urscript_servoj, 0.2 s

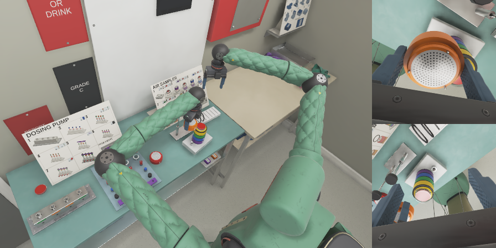R joints 126 57 -115 100 -66 95 69, 746 -392 334, -7 4 -100, -50 -87 0, 94. L joints 92 11 -81 99 92 -99 105, 674 -183 213, 0 0 -100, 30 -95 0, 75. Torso joints 630. Base. Camera 130 460 1152, 44 -49 -75, -64 -76 12
servoj([2.2072, 1.0017, -2.0026, 1.7398, -1.1573, 1.6553, 1.2055]) # right
rq_move(38) # right
servoj([1.5987, 0.1995, -1.4155, 1.7295, 1.6127, -1.7200, 1.8399]) # left
rq_move(80) # left
set_torso([0.630])
set_base([0.000, 0.000, 0.0000])

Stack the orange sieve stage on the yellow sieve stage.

servoj([2.1972, 1.0081, -2.0274, 1.7006, -1.1689, 1.6320, 1.2929]) # right
servoj([1.6184, 0.1265, -1.4190, 1.6867, 1.6264, -1.7183, 1.9250]) # left
rq_move(99) # left
set_base([0.000, 0.000, 0.0001])
